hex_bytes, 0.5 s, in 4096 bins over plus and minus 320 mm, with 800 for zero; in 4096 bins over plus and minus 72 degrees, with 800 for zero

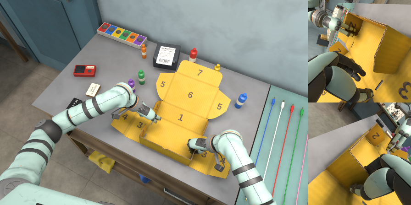R 150 876 294, 0 100 0, -90 -1 44, 0, tips 13 32 104, 19 41 105, 2 43 105. L -23 848 431, 13 95 27, -90 0 44, 27, tips 12 -19 105, 18 -59 106, 3 -59 105. Base. Camera 903, -1 86 51, 100 1 0

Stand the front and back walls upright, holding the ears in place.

800800800800800800FFF80080080080080080080080080074480380280693A800ACC800800800800800800800800800800800800
